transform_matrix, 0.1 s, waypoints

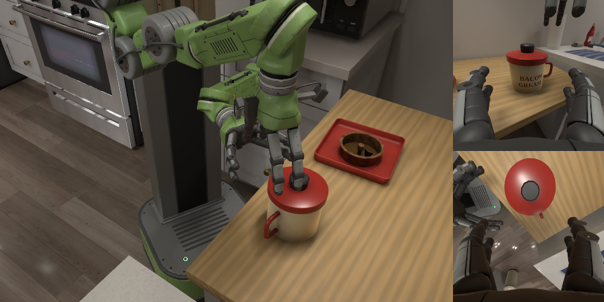R 562 -84 197, 0 0 -100, 99 -16 0, 126, tips 18 -74 147, 18 73 147, -18 74 146, -18 -74 147. L 458 -25 88, 100 0 -5, 0 -100 0, 126, tips 19 75 146, 18 -74 147, -18 -74 146, -18 74 146. Base. Camera 1003 -410 662, -68 36 -64, 47 88 0
right matrix: 0.159 0.987 0.000 0.562 0.987 -0.159 0.002 -0.084 0.002 0.000 -1.000 0.197; gripper: 0.126; thumb: 0.018 -0.074 0.147; index: 0.018 0.073 0.147; middle: -0.018 0.074 0.146; ring: -0.018 -0.074 0.147
left matrix: 0.051 -0.002 0.999 0.458 0.004 -1.000 -0.002 -0.025 0.999 0.004 -0.051 0.088; gripper: 0.126; thumb: 0.019 0.075 0.146; index: 0.018 -0.074 0.147; middle: -0.018 -0.074 0.146; ring: -0.018 0.074 0.146
base: 0.000 0.000 0.000

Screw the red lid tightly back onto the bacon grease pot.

right matrix: 0.113 0.994 -0.001 0.560 0.994 -0.113 0.001 -0.089 0.001 -0.001 -1.000 0.197; thumb: 0.018 -0.075 0.146; middle: -0.018 0.073 0.146; ring: -0.018 -0.075 0.147
left matrix: 0.049 0.016 0.999 0.455 0.005 -1.000 0.016 -0.025 0.999 0.004 -0.049 0.092; thumb: 0.019 0.074 0.146
base: 0.000 0.001 0.000
